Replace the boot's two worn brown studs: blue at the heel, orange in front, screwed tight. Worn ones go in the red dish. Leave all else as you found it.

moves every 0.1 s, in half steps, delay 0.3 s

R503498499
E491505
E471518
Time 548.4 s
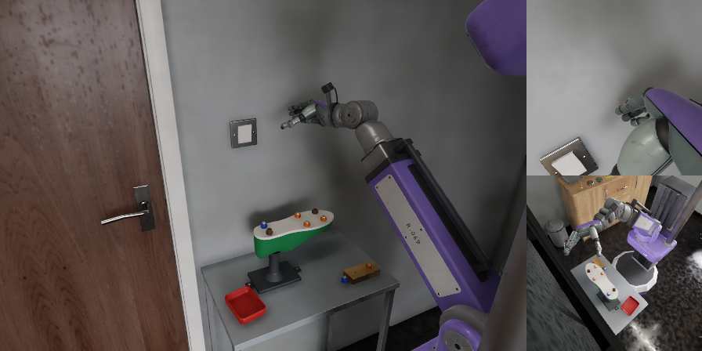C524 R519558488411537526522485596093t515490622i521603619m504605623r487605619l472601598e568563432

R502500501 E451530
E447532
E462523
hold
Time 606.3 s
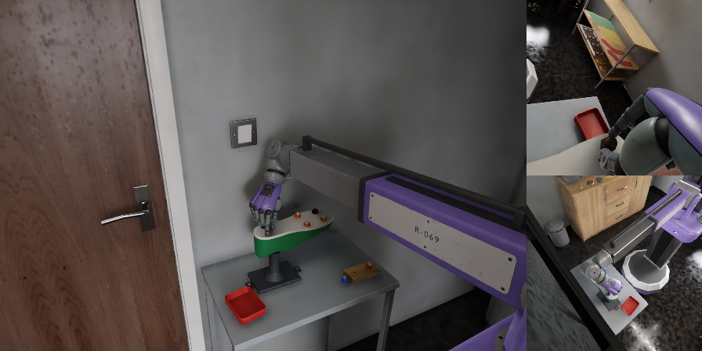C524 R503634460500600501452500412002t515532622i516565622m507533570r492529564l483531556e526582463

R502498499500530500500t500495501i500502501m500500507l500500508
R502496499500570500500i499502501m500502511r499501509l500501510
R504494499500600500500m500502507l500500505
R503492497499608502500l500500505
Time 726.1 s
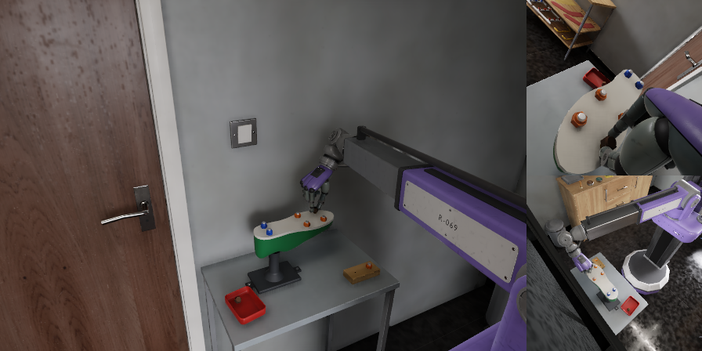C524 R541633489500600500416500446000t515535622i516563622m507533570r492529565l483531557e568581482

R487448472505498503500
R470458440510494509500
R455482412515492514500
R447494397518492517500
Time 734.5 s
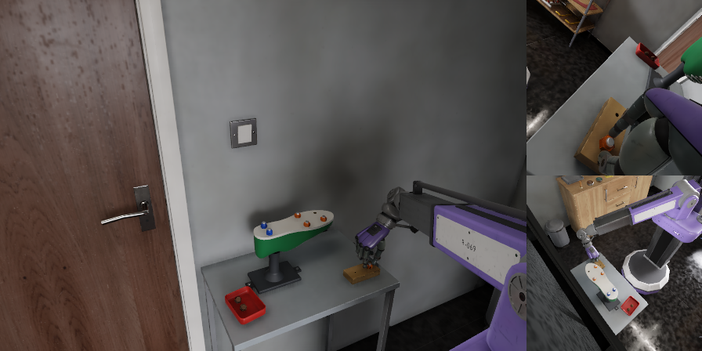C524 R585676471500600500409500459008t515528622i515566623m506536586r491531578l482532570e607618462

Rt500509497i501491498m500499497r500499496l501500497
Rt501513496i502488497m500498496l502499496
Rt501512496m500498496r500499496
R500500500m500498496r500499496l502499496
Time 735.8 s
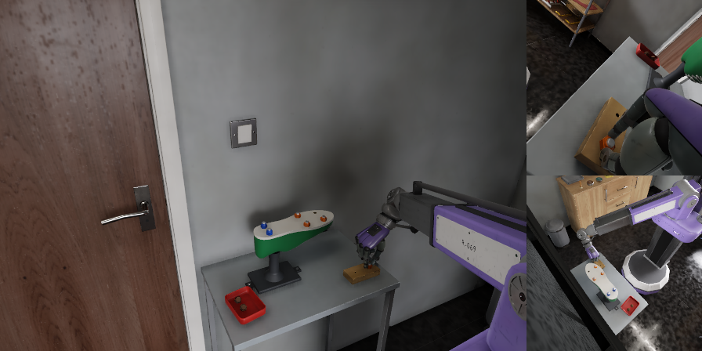C524 R585677471500600500409500459000t514534621i516562622m507532575r492528569l484530559e607619462

R501490498
Rt501511497m500501498r500500497
hold
hold
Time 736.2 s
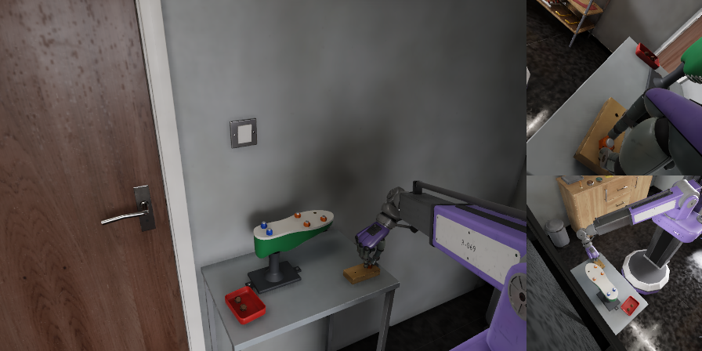C524 R584676471500600500409500459000t516533621i516561622m507532572r492528566l483531557e607618462

hold
hold
hold
hold
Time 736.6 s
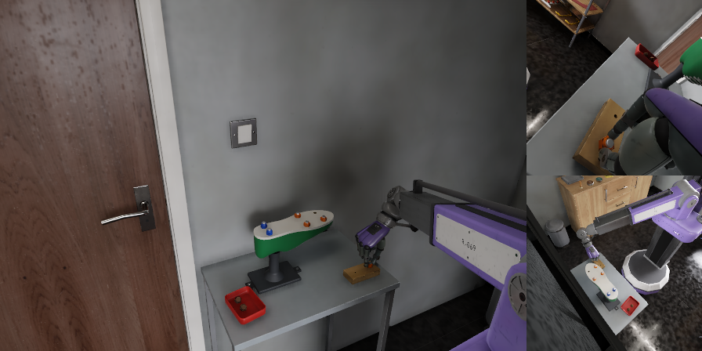C524 R585675471500600500409500459000t516533622i516561622m507533570r492528565l483531557e607617462

R499472498
R499444498
R493416496500498500500
R487404494500496500500
R482394491501494498500
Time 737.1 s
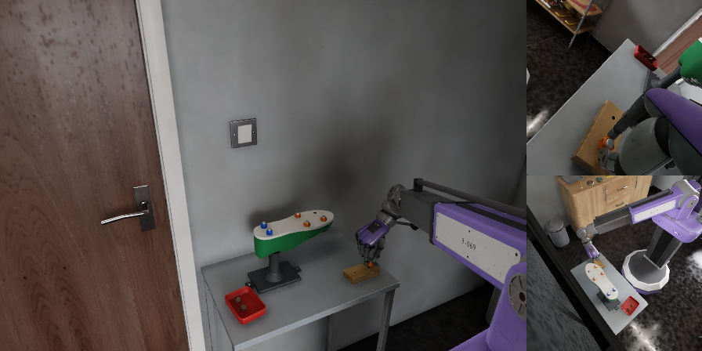C524 R584670471500600500409500459000t516533622i516561622m507533570r492528565l483531557e607613462

R480390490501492498500
R477390492501492498500
R474392495501492498500
R462402504501492498500
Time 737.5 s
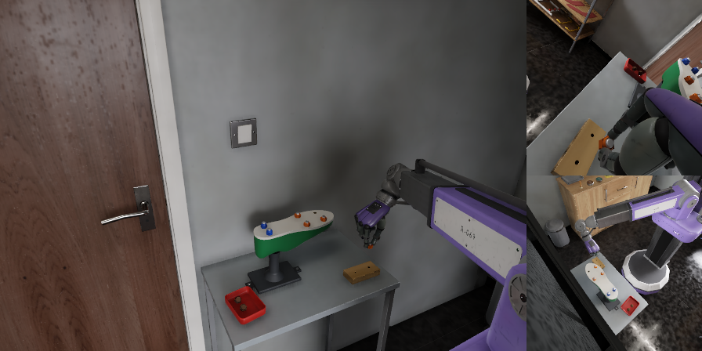C524 R581650470501600501410502456000t516533622i516561622m507533570r492528565l483531557e603595460

R442414516501490498500t500511496r500501498
R421436531501490498500
R410462542501492498500
R404484549500492500500
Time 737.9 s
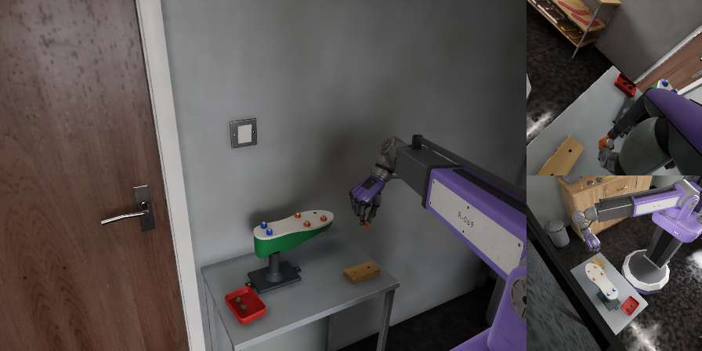C524 R573630471503600502413503451000t516533622i516561622m507533570r492528565l483531557e595578462

R404496551500494500500
R406502552502494501500
R409506548502494501500
R435522534502496501500
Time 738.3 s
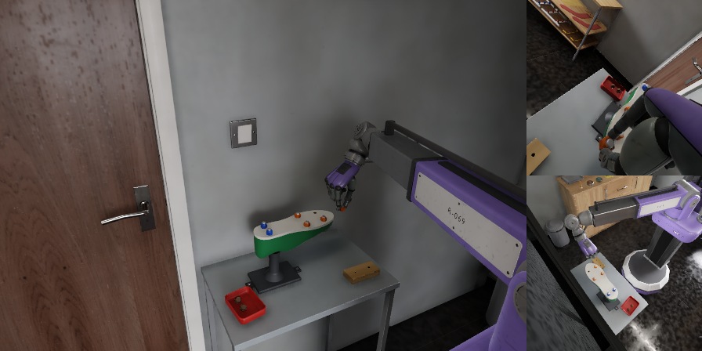C524 R555626481504600502416504446000t515533622i516561622m507533570r492529564l483531557e578574473

R462536519502496501500
R486530507
hold
hold
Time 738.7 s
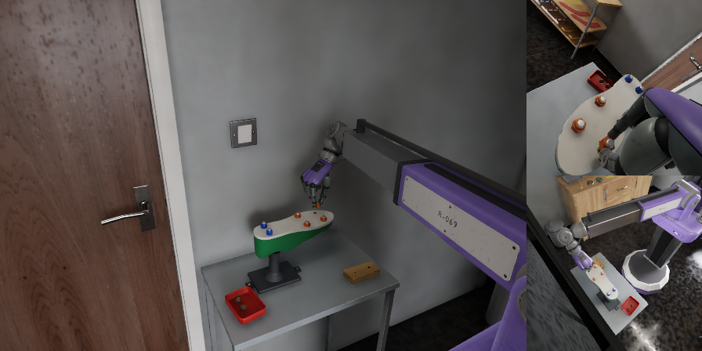C524 R541630488505600502418505443000t515533622i516561622m507533570r492529564l483531557e565578482

hold
hold
hold
hold
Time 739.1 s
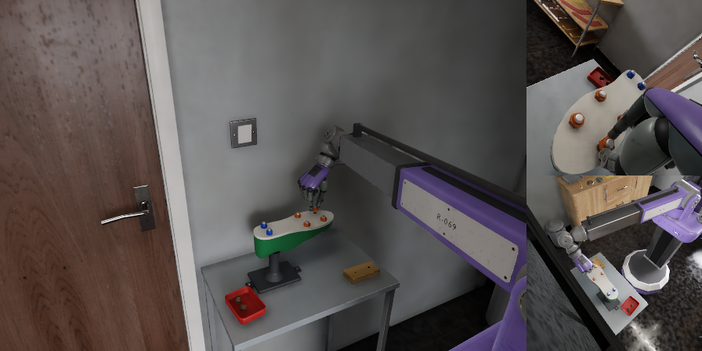C524 R540632489504600503418505443000t515533622i516561622m507533570r492529564l483531557e564579482

R502496499
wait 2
R503498497
hold
R502498499
R502500499
R502504499498500499500
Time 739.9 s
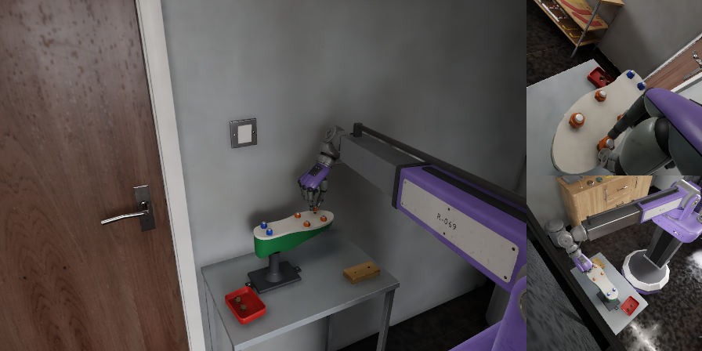C524 R540632489504600503418505443000t515533622i516561622m507533570r492529564l483531557e565579481

R502506499
R502506499
R502504499
hold
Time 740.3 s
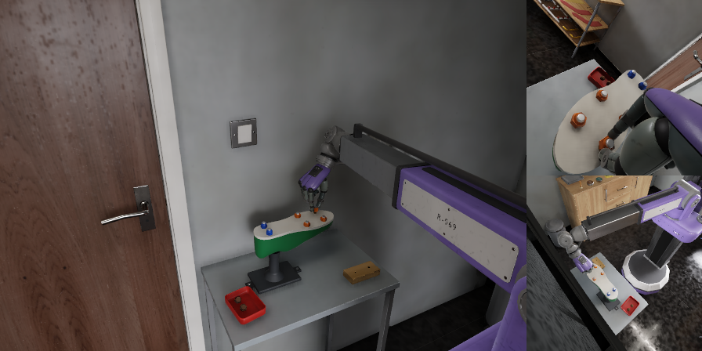C524 R541633489505600502418505443000t515533622i516561622m507533570r492529564l483531557e565580482

hold
R501498498
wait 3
R501498498
R501500498t503511496
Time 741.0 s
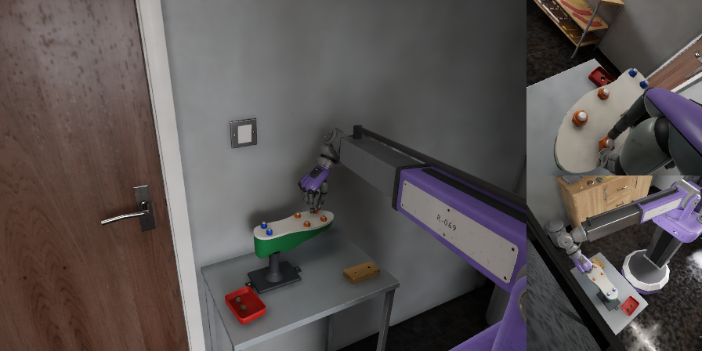C524 R541634489505600502418505443000t515533622i516561622m507533570r492529564l483531557e565581482

R502502499
R502502499
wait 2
R504502499497508505500t502515495i502486496
R506502500496522509500t502516495i502485496
R505502497498556508500
R505502497501588504500t503515495
R503500497502608501500
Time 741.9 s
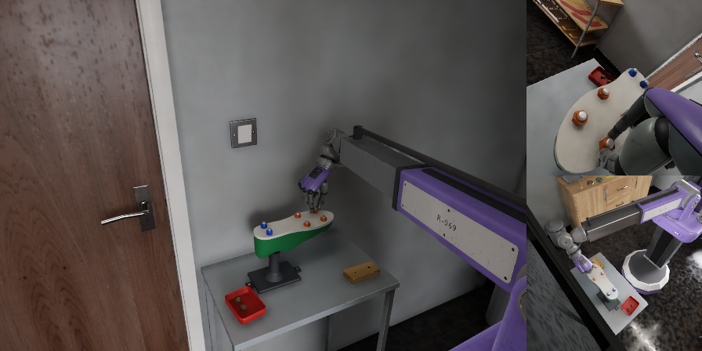C524 R541634489503600501416502445000t515533622i516561622m507533570r492529564l483531557e567582482

R502500499500614500500
R502502499502614501500
R503502497502614501500t505516494
R503500497502614501500
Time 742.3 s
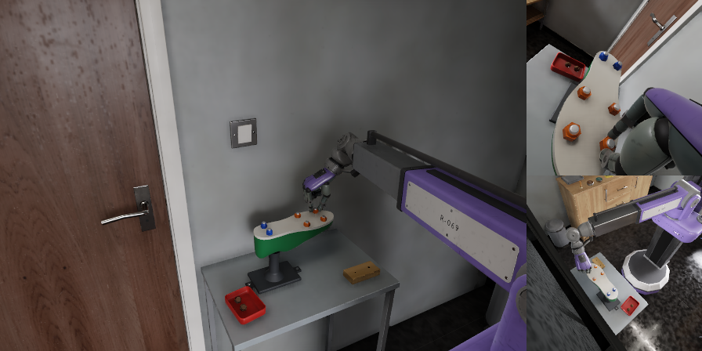C524 R541634489501600500400501502000t514533622i516561622m507533570r492529564l483531557e573582465

R503502497502612501500
R503502497502612501500
R501500496502612499500
R499500496502612499500
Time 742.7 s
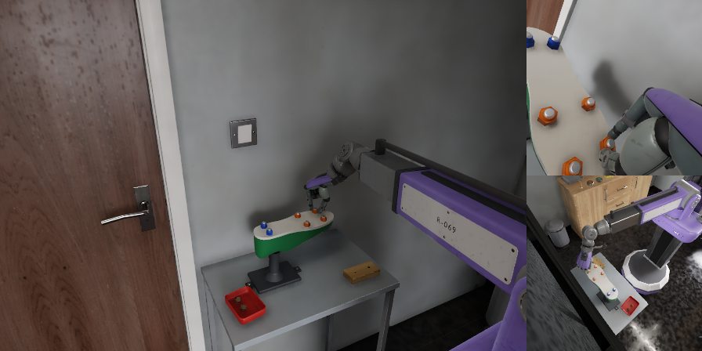C524 R541634489501600498430502572000t515533622i516561622m507533570r492529564l483531557e568582446

R499500496502614499500
R501500498502614499500
R501500498503612497500
R500500500501612496500
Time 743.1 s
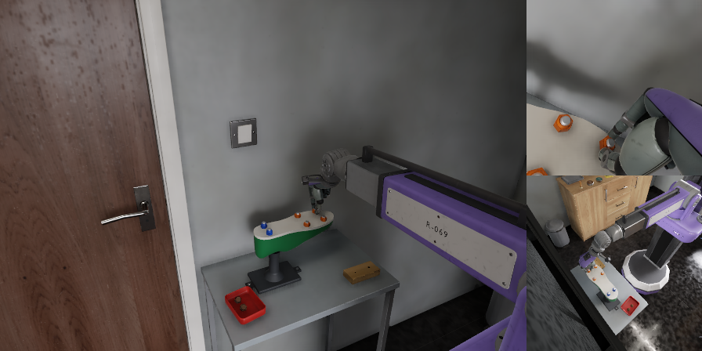C524 R541634489499600498500502600000t515534622i516561622m507533570r492529564l483531557e553582438

R500500500501614498500
R500500500499614498500
R500500500499606498500t502511496i502489497l501500500
R500498500499570498500t501504499i501496499r500500499l501500500
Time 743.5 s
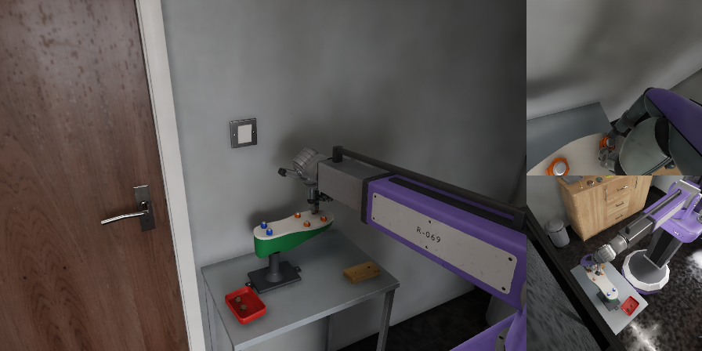C524 R541634488499600500570501572000t516533622i516561622m507533570r492529564l483531557e535582446

R500498500500532500500t501500500i500501500r500500501l500500501
Rt501500500r499500500l500500501
R500498500498502499500t501499500i500501500r500500499
Rr500500499
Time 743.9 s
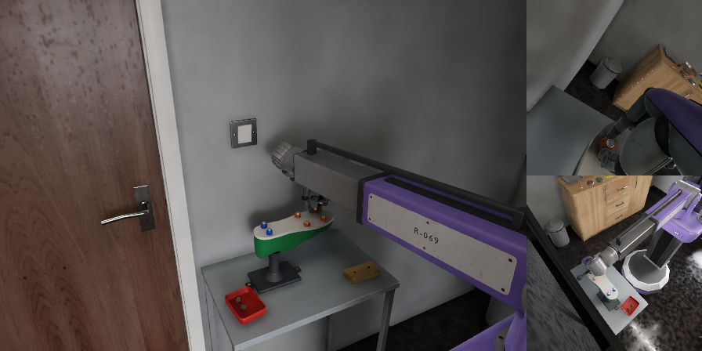C524 R541634488500600500598500520000t515532622i516561622m507533570r493529564l484531556e527582457

Rt501497500i499502500
R502498499t500494500i499507501m500500504r500500503l500500503
Rt500493500i499510500m500501505r499501506l500500505
Ri500506500m500502511l499501510
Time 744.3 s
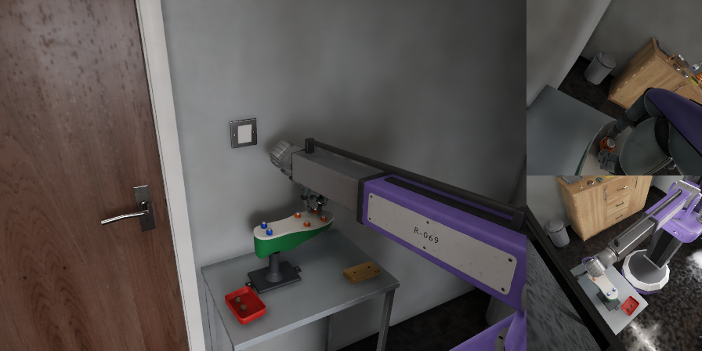C524 R541634489500600500598500518002t515531622i516564622m507533570r492529565l483531557e527582458

R502498499500496500500i500502500m500501506l499501506
R502496499502464501500r500501503
R502496499502420501500m499501503r500501503l500501502
R503494497500392500500r500501503l501501503
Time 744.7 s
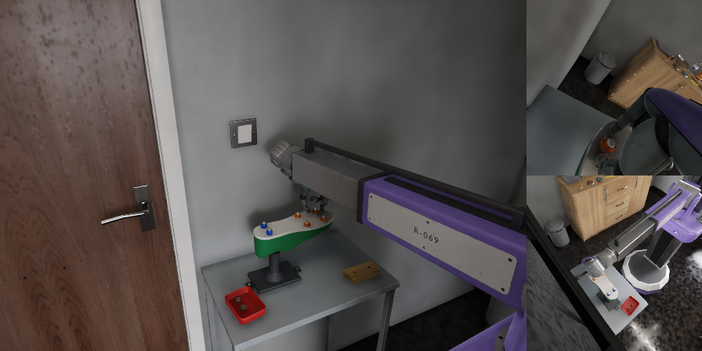C524 R541634489500600499598500518013t515525622i515572623m507534579r492530571l482531564e527582458

R503494497500384500500m500501503r500501503
R502494499501382502500m500501503r500501503l500501502
R502494499501382502500m500501503l500500502
R502494499501384502500m500501503r500500502l500500502
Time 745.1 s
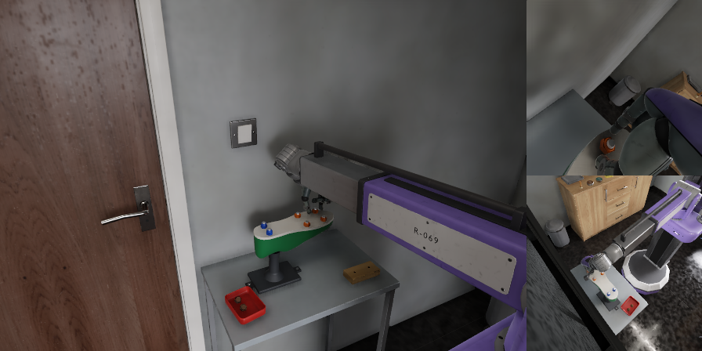C524 R541633489500600499574501567014t515524622i515572623m506535582r492531575l482532567e537581444

R502494499501384502500l500500503
R504496499503382503500l500500501
R504496499503382503500m500500501l500500501
R504498501501384504500
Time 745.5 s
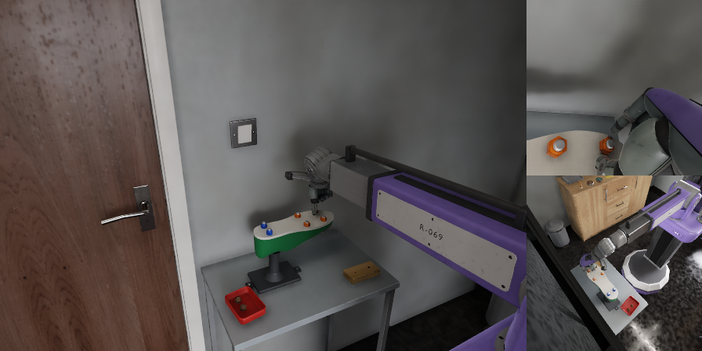C524 R541633488501600498502502600015t515524622i515572623m506536586r492531578l482532569e555580439

R504498501499382504500
R502500501499382504500
R502500501499380504500
R502500501499380504500
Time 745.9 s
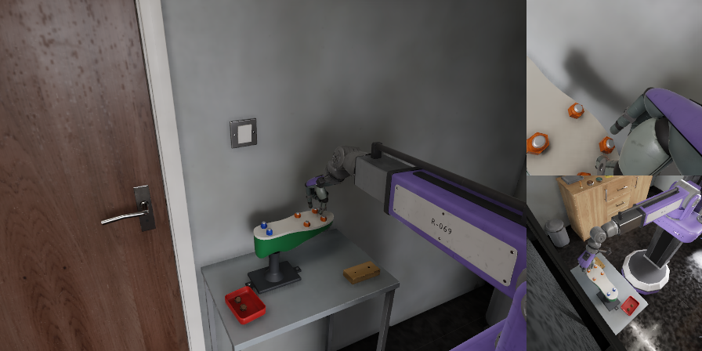C524 R541633488502600500429502571015t515524622i515572623m506536587r492531578l482532570e570581449

R502500501498384501500t500501500i500498500
R502502501498406501500t500504500i500495500
R502502501498434501500i500494499
R502500499498464501500t500504500i501494499
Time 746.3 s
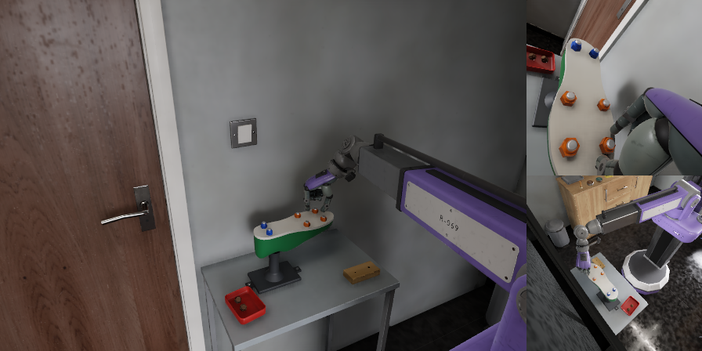C524 R541634488501600501400501497015t515524622i515571623m506536587r492531578l482532570e573581470

R501498498t499504500
R501498498498498499500t500504500i500501500
Rt500504500i499506501
Rt500504500
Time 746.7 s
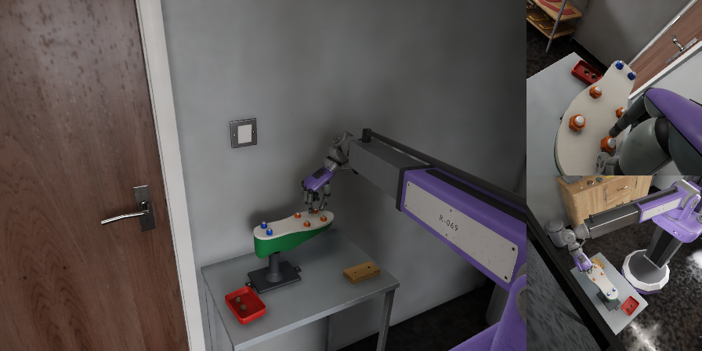C524 R541634489500600501409500458007t515528622i516565622m506536587r492531578l482532570e570582479

Rt500504500
Rt500501500i500498500
Rt500505498i501491499m500500499r500500498l501500499
R501498498500506500500t501511496i502486498m500498496r500499496l501499496
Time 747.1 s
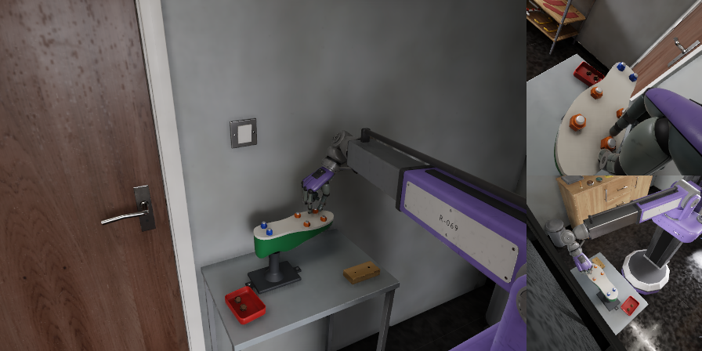C524 R541634489500600500409500458006t515532622i515570623m506536587r492531578l482532570e570582479

R501498498500520500500t501516494i502484496m500498496l502499496
R501498498500542500500m500498496r500499496l502499496
R501498498502574501500t502518493i502485496m500498496r500499496l502500496
R501498498502600501500m500498496r500499496l501499496
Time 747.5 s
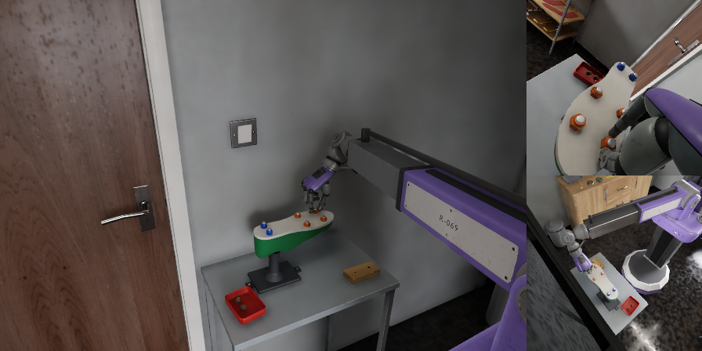C524 R541634489500600500408500460000t515534622i516563622m506535584r492531576l482532568e570582478

R501498498502614501500m500499496r500499496l501499496
R501498498502616501500m500499496r500499496l500499496
R501498498502618501500t503517494m500499496r500499496
R500498500502616501500m500499496r500499496
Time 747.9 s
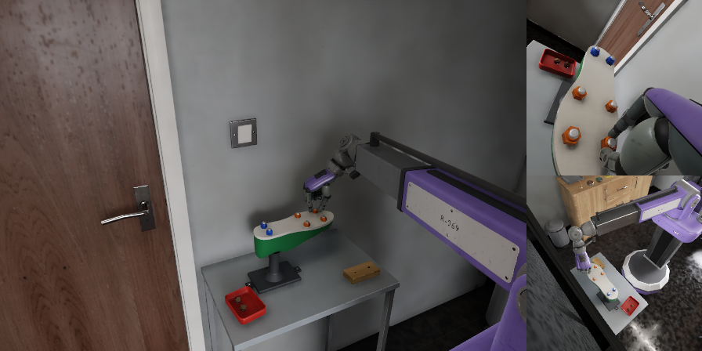C524 R541634489501600499401501514000t514534621i516562622m507533580r492530572l484531563e574582461

R500498500502616499500m500499496r500499496l500501498
R500498500502616499500
R500498500502618499500m500500497r500500497
R500498500502618499500
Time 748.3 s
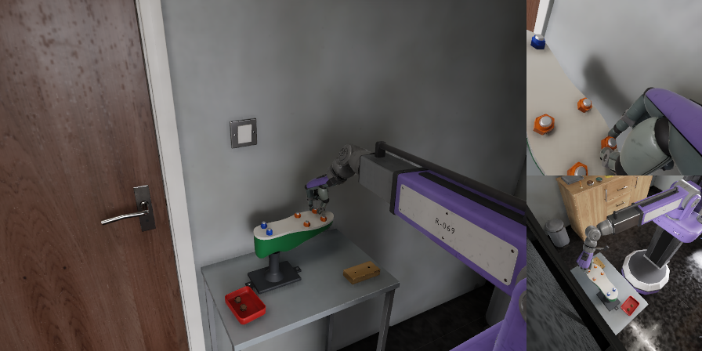C524 R541634488500600498442501581000t514535622i516562622m507532575r492528568l483530559e565582443

R502498501501616496500
R502498501501618496500t504517494m500501498r500501498
R502498501501616496500
R502498501499618496500
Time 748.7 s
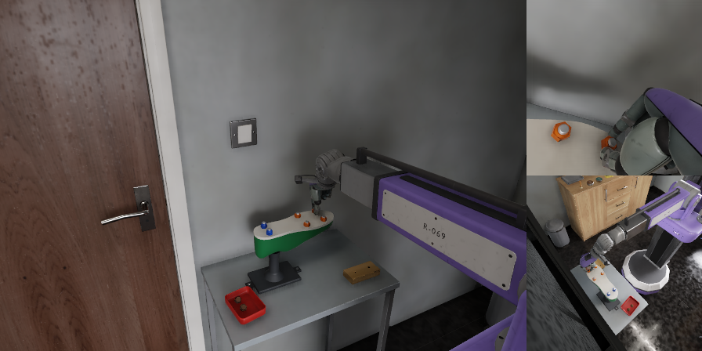C524 R541634488498600499519501598000t514535621i516563622m507532572r492528565l483531557e548582438

R502498501499618498500
R504496501499604498500t502511496i501490498
R504494501499564498500t500503499i500498500r500500499
Rt500500499i500501500r500499500
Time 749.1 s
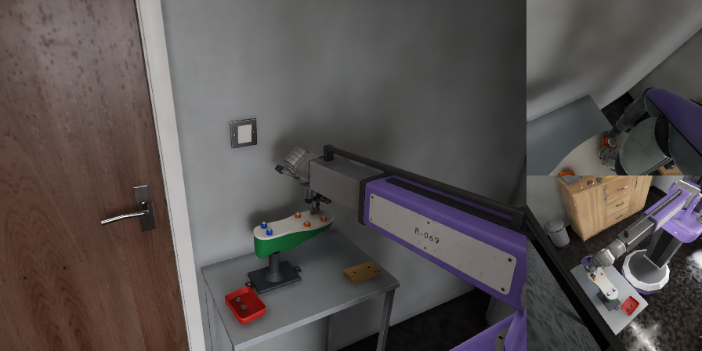C524 R541634488499600500584501554000t515535622i516563622m507533570r493529565l483531557e531582450

Rt501500500r500500501
R502496499t501500500i500501500r500501500
Ri500502500r500500499
Rt501498499i500504500r500500499
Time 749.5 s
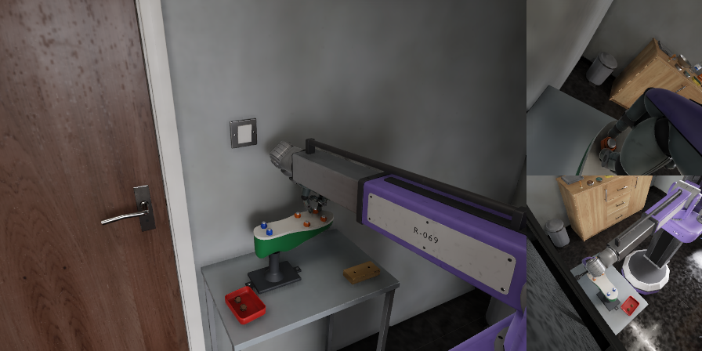C524 R541634489499600501598500519001t514533622i516564622m507533570r493528565l483531557e527582457

Rt501491499i500508500m500500505r499500503l499501504
Ri499506500m500501506r499499506l499500506
Rt500494500m500502511r499502509l500501510
R502496499500474500500m500501506l500500505
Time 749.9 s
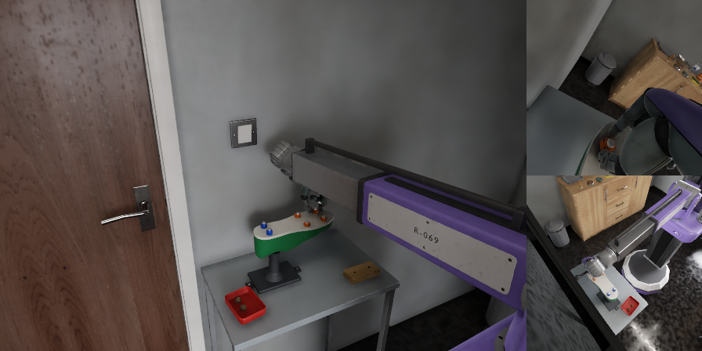C524 R541634489500600500598500519006t515529622i516568623m507533571r493529566l483531558e527582458

R502496499500430500500m500501503r500502505
R503494497500398500500m500501503r500501503l500501502
R503494497500388500500t500501500r500501503l500501505
R503494497502386501500
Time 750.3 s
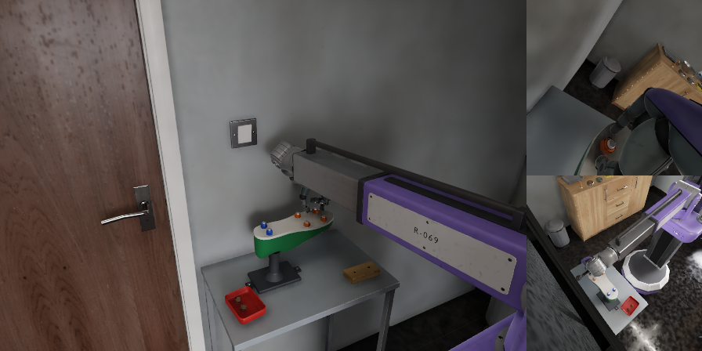C524 R541634489500600500592500538014t515523622i515572623m507534580r492531575l482531566e529582453

R502494499501384502500m499501503
R502494499501384502500m499501503
R502496499501384502500m500501503
R504498499501386502500m500501503
